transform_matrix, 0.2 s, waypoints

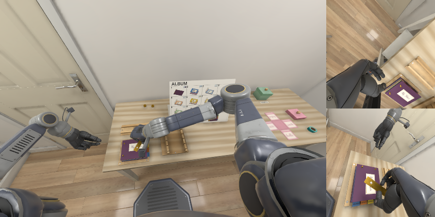R 360 82 101, 0 -1 -100, 50 87 -1, 9, tips 18 30 107, 18 62 108, 6 45 63, -10 43 56, -22 42 51. L 394 315 99, -16 -86 -48, -2 -49 87, 12, tips 15 -33 124, 23 -61 125, 6 -60 125, -10 -40 66, -21 -39 60. Base. Camera 109 -8 675, 63 -8 -77, -13 -99 0
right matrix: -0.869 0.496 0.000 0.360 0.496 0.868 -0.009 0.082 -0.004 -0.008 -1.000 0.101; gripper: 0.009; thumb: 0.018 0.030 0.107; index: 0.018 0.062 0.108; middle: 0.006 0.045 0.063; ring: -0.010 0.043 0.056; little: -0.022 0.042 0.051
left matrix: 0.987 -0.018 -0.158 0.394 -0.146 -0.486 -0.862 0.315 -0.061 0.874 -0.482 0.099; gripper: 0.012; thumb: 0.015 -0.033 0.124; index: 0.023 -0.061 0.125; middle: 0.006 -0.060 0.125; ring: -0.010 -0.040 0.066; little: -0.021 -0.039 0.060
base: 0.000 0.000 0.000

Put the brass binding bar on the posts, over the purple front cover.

right matrix: -0.932 0.362 0.000 0.359 0.362 0.932 -0.002 0.117 -0.001 -0.001 -1.000 0.098; gripper: 0.000; thumb: 0.018 0.040 0.102; index: 0.020 0.051 0.103; ring: -0.011 0.042 0.056
left matrix: 0.987 -0.018 -0.158 0.394 -0.146 -0.487 -0.861 0.314 -0.062 0.873 -0.483 0.099; thumb: 0.015 -0.034 0.124; little: -0.021 -0.039 0.059
